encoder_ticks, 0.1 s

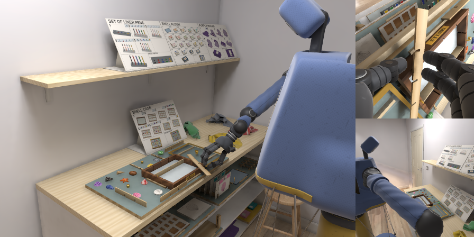R joints 75 74 -117 140 -13 -27 69, 507 -180 80, 42 56 -72, 43 58 70, 23, tips 0 -24 177, 15 22 178, -15 22 178. Torso joints 779. Base. Camera -80 1105 772, 50 -81 -30, -85 -53 3
2903,2888,721,3637,1899,1739,2831,23,0,-24,177,15,22,178,-15,22,178,779,0,0,2048

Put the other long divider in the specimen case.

2865,2902,714,3630,1977,1761,2762,24,0,-24,177,15,22,178,-15,22,178,779,0,0,2048
